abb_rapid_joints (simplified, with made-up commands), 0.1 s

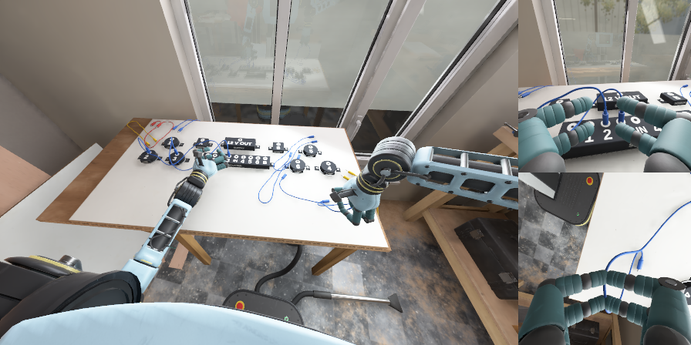R joints 109 52 -117 119 -86 73 -143, 409 -185 126, 0 1 -100, 89 46 1, 0, tips 19 -1 107, 19 8 105, -19 5 108, -19 -5 108. L joints -7 19 -2 104 -15 -9 123, 590 292 106, 100 -2 -6, -2 -100 0, 26, tips 19 21 109, 19 -21 109, -19 -21 109, -19 21 109. Torso joints 694. Base. Head 12 50. Camera 127 16 589, 62 13 -77, 21 -98 0
T_ROB_R: MoveAbsJ [108.5,52.1,-117.2,119.3,-86.0,73.3,-143.2], v10, fine, tool0;
T_ROB_R: g_MoveTo 0.0;
T_ROB_R: Set_thumb [18.6,-1.4,107.1];
T_ROB_R: Set_index [18.6,7.8,105.3];
T_ROB_R: Set_middle [-18.6,5.1,108.0];
T_ROB_R: Set_ring [-18.6,-4.8,108.0];
T_ROB_L: MoveAbsJ [-7.5,18.6,-2.2,103.6,-15.1,-9.4,123.2], v10, fine, tool0;
T_ROB_L: g_MoveTo 25.9;
T_ROB_L: Set_thumb [18.6,21.0,109.4];
T_ROB_L: Set_index [18.6,-21.1,109.0];
T_ROB_L: Set_middle [-18.6,-20.8,109.0];
T_ROB_L: Set_ring [-18.6,21.0,109.0];
Set_torso [694.4];
Set_base [0.0,0.0,0.0];
Set_head [11.9,50.5];

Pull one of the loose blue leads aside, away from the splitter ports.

T_ROB_R: MoveAbsJ [106.0,58.2,-121.1,118.9,-90.8,71.0,-143.1], v300, fine, tool0;
T_ROB_R: Set_thumb [18.6,8.8,97.0];
T_ROB_R: Set_index [18.6,-7.4,92.9];
T_ROB_R: Set_middle [-18.6,-12.7,89.4];
T_ROB_R: Set_ring [-18.6,12.9,90.3];
T_ROB_L: MoveAbsJ [-7.4,18.6,-2.3,103.6,-15.1,-9.5,123.1], v10, fine, tool0;
T_ROB_L: g_MoveTo 25.5;
T_ROB_L: Set_thumb [18.6,21.1,109.4];
T_ROB_L: Set_index [18.6,-21.2,108.9];
T_ROB_L: Set_middle [-18.6,-20.8,108.9];
T_ROB_L: Set_ring [-18.6,20.7,108.9];
